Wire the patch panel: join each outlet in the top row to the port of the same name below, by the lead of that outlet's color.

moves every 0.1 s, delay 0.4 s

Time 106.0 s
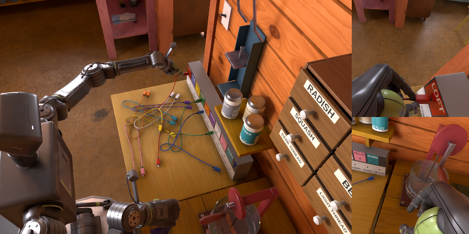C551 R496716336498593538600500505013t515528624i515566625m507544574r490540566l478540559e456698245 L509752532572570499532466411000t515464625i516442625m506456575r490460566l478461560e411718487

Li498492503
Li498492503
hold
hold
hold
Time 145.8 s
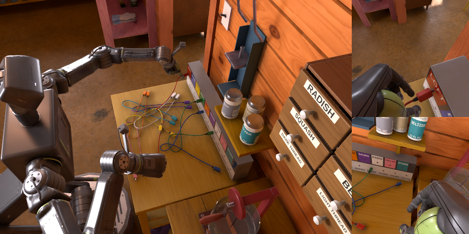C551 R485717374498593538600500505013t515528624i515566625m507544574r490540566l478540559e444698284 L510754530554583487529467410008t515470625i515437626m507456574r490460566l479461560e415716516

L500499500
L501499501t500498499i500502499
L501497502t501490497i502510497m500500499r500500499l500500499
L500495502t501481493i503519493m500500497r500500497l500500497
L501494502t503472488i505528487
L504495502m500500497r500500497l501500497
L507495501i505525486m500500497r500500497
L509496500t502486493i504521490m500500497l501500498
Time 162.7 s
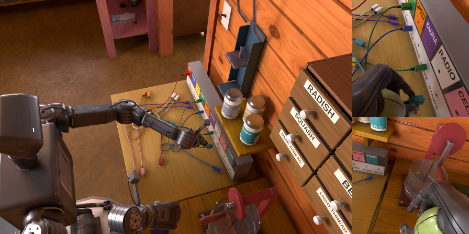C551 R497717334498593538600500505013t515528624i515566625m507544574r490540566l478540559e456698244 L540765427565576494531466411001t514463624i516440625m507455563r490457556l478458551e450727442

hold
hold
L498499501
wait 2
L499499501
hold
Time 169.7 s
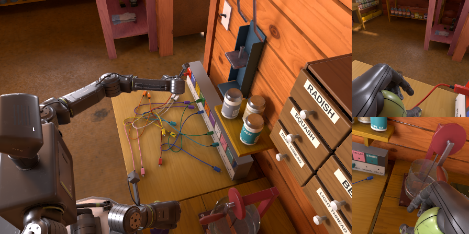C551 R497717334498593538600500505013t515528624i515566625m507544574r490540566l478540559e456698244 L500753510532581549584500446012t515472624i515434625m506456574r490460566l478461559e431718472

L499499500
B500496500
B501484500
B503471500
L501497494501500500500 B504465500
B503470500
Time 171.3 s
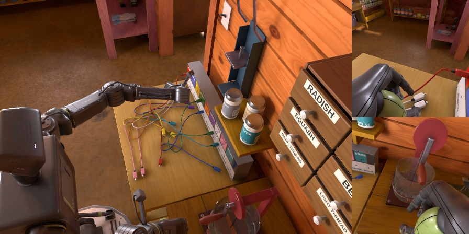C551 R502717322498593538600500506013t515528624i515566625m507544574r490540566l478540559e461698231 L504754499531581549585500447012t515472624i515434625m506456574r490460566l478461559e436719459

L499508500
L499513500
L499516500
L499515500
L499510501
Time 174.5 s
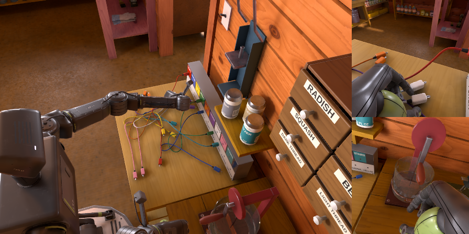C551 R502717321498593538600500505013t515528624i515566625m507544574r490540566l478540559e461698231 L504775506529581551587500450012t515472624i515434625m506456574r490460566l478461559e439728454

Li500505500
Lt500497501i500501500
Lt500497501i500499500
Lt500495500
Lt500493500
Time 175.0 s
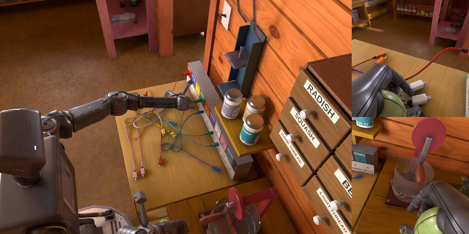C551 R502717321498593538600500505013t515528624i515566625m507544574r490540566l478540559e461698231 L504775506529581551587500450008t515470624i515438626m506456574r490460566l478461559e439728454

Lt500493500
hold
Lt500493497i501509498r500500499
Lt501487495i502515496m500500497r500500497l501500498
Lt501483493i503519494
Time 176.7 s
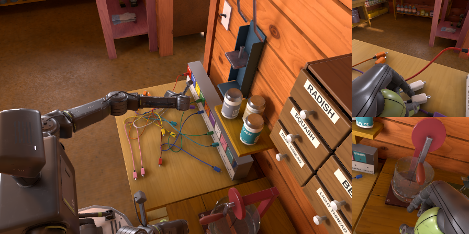C551 R502717321498593538600500505013t515528624i515566625m507544574r490540566l478540559e461698231 L504775506529581551587500450001t515463625i515438626m507456566r490459558l479459553e439728454

L496487495
L498492497
hold
L499499500
hold
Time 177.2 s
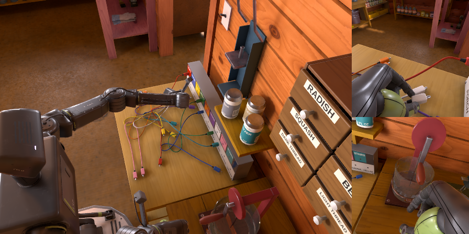C551 R502717321498593538600500505013t515528624i515566625m507544574r490540566l478540559e461698231 L503768504529581551587500450001t515463625i515438626m507455563r490458556l478459551e437725457

L499497500500500499500t502479492i504522492m500500501
L500492498500501499500t504470486i506530486r500500501
L501485496499503498500t503469486i505531486
L502477494498506498500
L504472491497508497500t504469486r500500499
L506468485497509496500
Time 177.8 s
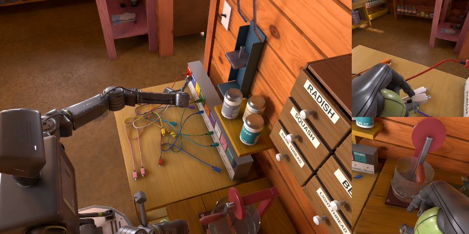C551 R502717321498593538600500505013t515528624i515566625m507544574r490540566l478540559e461698231 L503766503530581551587500450001t515463625i516439626m507455563r490457556l478459551e436724458

L508467479496511496500
L510470474496512496500
L512475471496511496500
L514483467495511496500e503493499
L515490464495511496500e505496497
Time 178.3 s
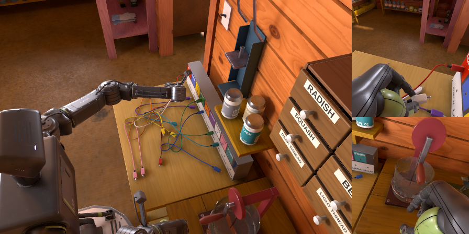C551 R502717321498593538600500506013t515528624i515566625m507544574r490540566l478540559e461698231 L506752497540581542579493439000t515462624i517439626m507455563r490457556l478459551e432720462

L516497463496511497500e507502494
L517504464495511497500e508504493
L517511466495511497500
L517517470495511497500
L518524475495511497500
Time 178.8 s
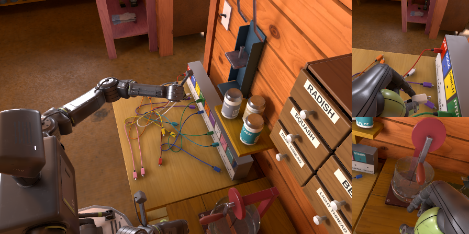C551 R502717321498593538600500505013t515528624i515566625m507544574r490540566l478540559e462698231 L514743479554580526563482425000t515462624i517439626m507455563r490457556l478459551e432716463

L517527481495510497500
L514527487495508498500
L511524491496507499500
L508519495497505499500e500506498
L505515498498504499500
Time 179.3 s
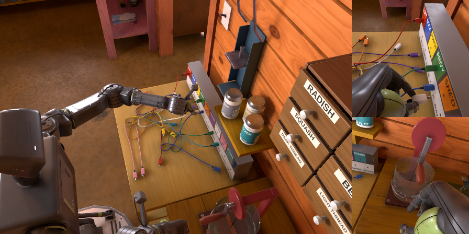C551 R502717321498593538600500505013t515528624i515566625m507544574r490540566l478540559e461698231 L525752462561579507545472415000t515462624i517439626m507455563r490457556l478459551e436721459

L503510499
L502507499499502500500
hold
L499500501500500499500
hold
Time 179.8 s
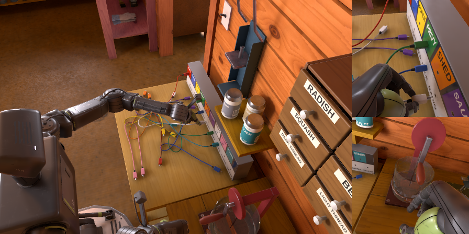C551 R502717321498593538600500505013t515528624i515566625m507544574r490540566l478540559e461698231 L530764458563578496536466413000t515462624i517439626m507455563r490457556l478459551e436726457

hold
hold
L502498501500496500500
L504498502500493500500
L503498502
hold
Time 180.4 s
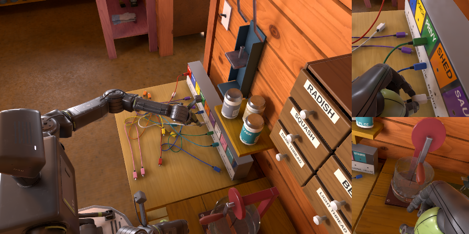C551 R502717321498593538600500505013t515528624i515566625m507544574r490540566l478540559e461698231 L531765458563577494535466413000t515462624i517439626m507455563r490457556l478459551e436727457

hold
hold
L499500500500499500500
L500501501
L501500501
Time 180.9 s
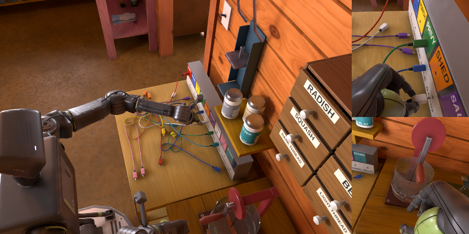C551 R502717321498593538600500505013t515528624i515566625m507544574r490540566l478540559e461698231 L532765459563577498540466415000t515462624i517439626m507455563r490457556l478459551e438727455

L502499501
L503498501
L503499501
L503499501
L503499501
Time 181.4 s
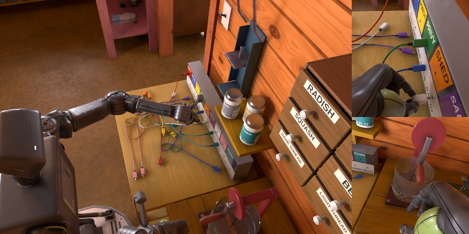C551 R502717321498593538600500505013t515528624i515566625m507544574r490540566l478540559e461698231 L533766459563578499541466415000t515462624i517439626m507455563r490457556l478459551e439727454

hold
hold
L504498499500498500500t507469485i505533484m500500499
L507497498500497501500t507468484i505535483
L508497498500497501500t508467483i506535482
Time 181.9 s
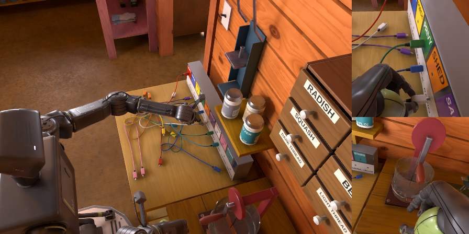C551 R502717321498593538600500505013t515528624i515566625m507544574r490540566l478540559e461698231 L534766460563578499541466416000t513461624i517438626m507455563r490457556l478459551e440727453

L508498498
L508498499
L508499499
hold
L505499498
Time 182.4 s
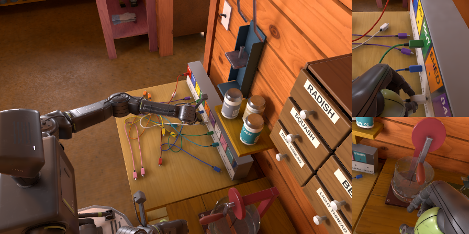C551 R502717321498593538600500506013t515528624i515566625m507544574r490540566l478540559e462698231 L535765459561579502546467417000t512461624i515438626m507455562r490457556l478459551e443726450

Lt508469484
hold
Lt506476490i505528489
L502499499t502492497i502510497
L499499500t500501500i500499500
L499500501t500503500i499498500
Lt500505500i499496499
L498498500t502511500i500495499m500501505r500502504l500500503
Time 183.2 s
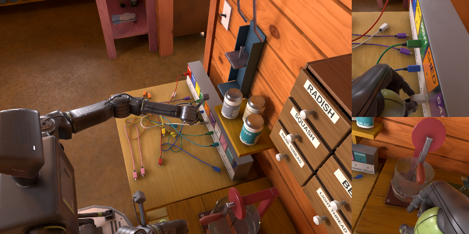C551 R502717321498593538600500506013t515528624i515566625m507544574r490540566l478540559e462698231 L536765459561579502546467418000t513460624i515437626m507455562r490457556l478459551e444725448

L496496499i500497499m500501504r500501504l500501503
Lt502506501i501501500m500502508r500502507l501502506
Li500504500m499501507
Lm499500503r500500504l500500503
Lm500500502r500500502l500500502
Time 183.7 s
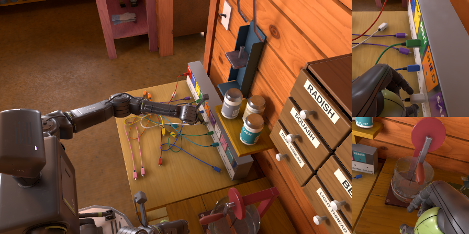C551 R502717321498593538600500505013t515528624i515566625m507544574r490540566l478540559e461698231 L536765459562579501545466417011t513469624i515431626m507456565r490458558l478459553e444726449

Lm500500502r500500502
L496496500
L493492500m500499502r500500501l500500501
L488486499i500502500
L485481499i500501500e491492512
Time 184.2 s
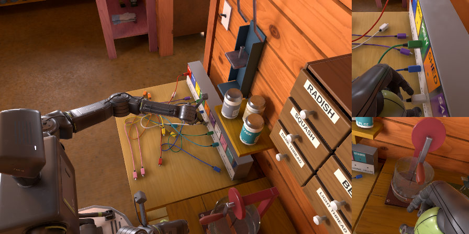C551 R502717321498593538600500505013t515528624i515566625m507544574r490540566l478540559e461698231 L536764459562579501545466417012t515472625i515433626m506457572r490459565l478461558e443726450

L481476501500501500500
L479471505502503501500
L481467515504508502500
L484467526507513502500
L484475536508516502500
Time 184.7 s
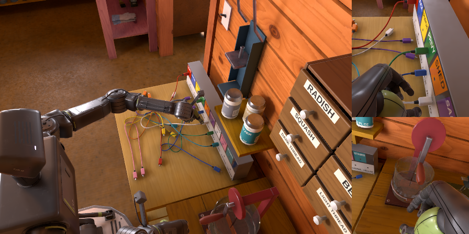C551 R502717321498593538600500506013t515528624i515566625m507544574r490540566l478540559e461698231 L530758459562578501545466417012t515472625i515434626m506457574r490460566l478461559e440724454

L484487541508516502500e468492523
L484500542508516501500e464496522
L485509540509516500500
L487520534509516499500
L489527528508516499500
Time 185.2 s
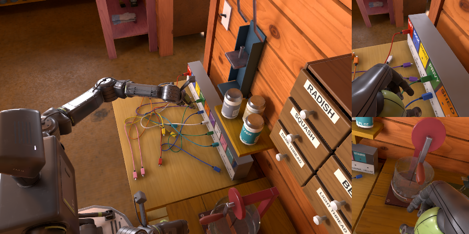C551 R502717321498593538600500505013t515528624i515566625m507544574r490540566l478540559e461698231 L521743472559581498527477407012t515472625i515434626m506456574r490460566l478461559e429718465

L491529521507514499500
L492527516507511498500
L494522511505508498500
L496516507503506499500
L498508503
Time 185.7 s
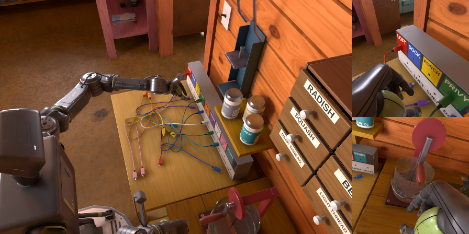C551 R502717321498593538600500505013t515528624i515566625m507544574r490540566l478540559e461698231 L514753490558581493498493400012t515472625i515434626m506456574r490460566l478461559e411719474

L499502500501501500500
hold
hold
L499498500
hold
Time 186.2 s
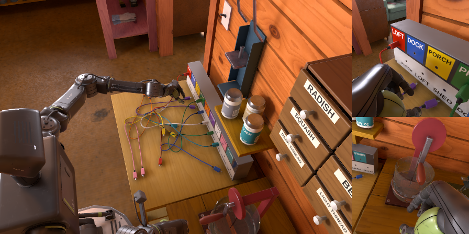C551 R502717321498593538600500505013t515528624i515566625m507544574r490540566l478540559e462698231 L512762495558581491486500401012t515472625i515434626m506456574r490460566l478461559e404723475

L502500499
L507504498
L512509498500499500500
L514512497
L514514497500499500500e515503494
L513515498e515505493
L511514498500499499500e512507493
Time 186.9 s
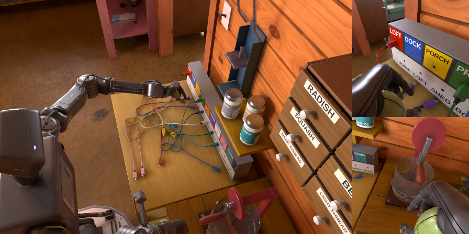C551 R502717321498593538600500505013t515528624i515566625m507544574r490540566l478540559e462698231 L514764495558581492486500401012t515472625i515434626m506456574r490460566l478461559e405723475

L507513498
L503509499
L501504500
L500501500
L500500499
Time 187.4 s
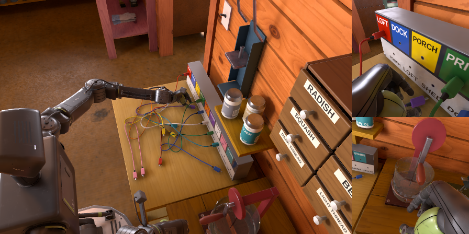C551 R502717321498593538600500505013t515528624i515566625m507544574r490540566l478540559e461698231 L522772493558581492487500401012t515472625i515434626m506456574r490460566l478461559e413727471

hold
hold
hold
hold
hold
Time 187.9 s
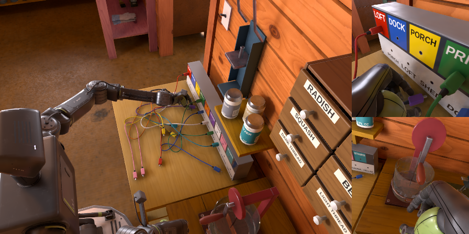C551 R502717321498593538600500505013t515528624i515566625m507544574r490540566l478540559e461698231 L522775493558581493488500401012t515472625i515434626m506456574r490460566l478461559e415728470

L499498499
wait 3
Lt500494500i500506500
hold
Lt500494500i501506500
Lt500494500i501507500
Lt501497499i501504499
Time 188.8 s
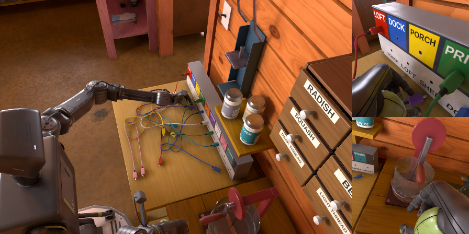C551 R502717321498593538600500505013t515528624i515566625m507544574r490540566l478540559e461698231 L522774493558581493488500401012t515472625i515434626m506456574r490460566l478461559e415728470

Lt501492497i501509497m500500498r500500499l501500499
Lt501486495i502514495m500500497r500500497l501500497
Lt501484495i502514495m500500497
Li503515494m500500497r500500497l501500497
Lt502484495m500500497r500500497
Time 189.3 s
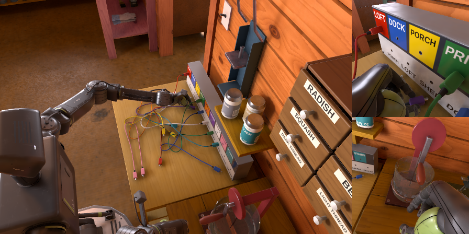C551 R502717321498593538600500505013t515528624i515566625m507544574r490540566l478540559e461698231 L522774493558581493488500401004t515467625i516440627m506456574r490460566l478461559e415728470

Lm500500497l500500498
Lm500500497r500500497l500500498
hold
Lm500500497r500499497l500499498
L500497500
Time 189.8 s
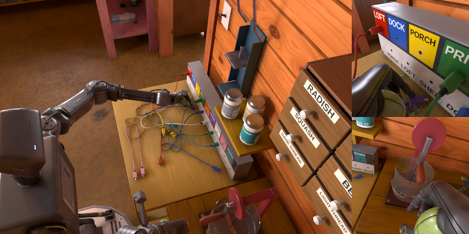C551 R502717321498593538600500505013t515528624i515566625m507544574r490540566l478540559e461698231 L522774493558581493488500401002t515466625i516442626m507456570r490460562l479461556e415728470

L499494500m500500497l500499498
L498490499r499499499
L497485500
L495483501m500499499r499499499l500499499
L493484501
L494489501
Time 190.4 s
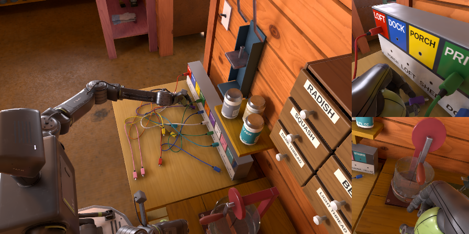C551 R502717321498593538600500505013t515528624i515566625m507544574r490540566l478540559e461698231 L522774493558581493488500401003t515466625i517442625m507456565r491459557l479459552e415728470

hold
L499498500
hold
hold
L498492498499499500500t504476491i503522491r500499500
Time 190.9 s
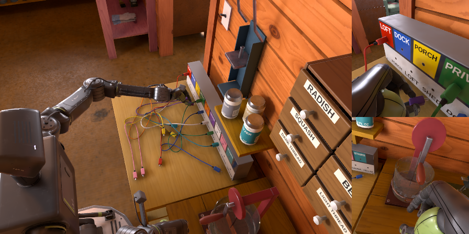C551 R502717321498593538600500505013t515528624i515566625m507544574r490540566l478540559e461698231 L520767494558581493488500401003t515466625i517442625m507455563r490458556l478458551e412725472

L497485495498497501500t505470487i504528487
L497477492497494501500i504528486
L498471488496493501500i504529486
L499466482494491502500t505471487e511486498
L500463476493489502500e516484496
L501467469492488501500
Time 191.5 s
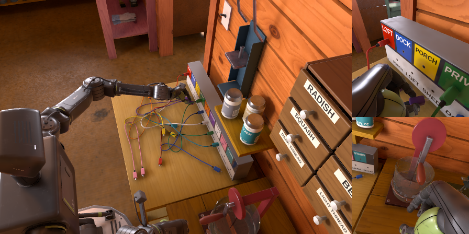C551 R502717321498593538600500505013t515528624i515566625m507544574r490540566l478540559e461698231 L519764493558581493490498401002t515465624i518441626m507455563r490457556l478458551e412724472

L503474463492488501500
L506483459492489501500
L509493456492490501500
L512501456493490500500e528499481
L514507459493490499500
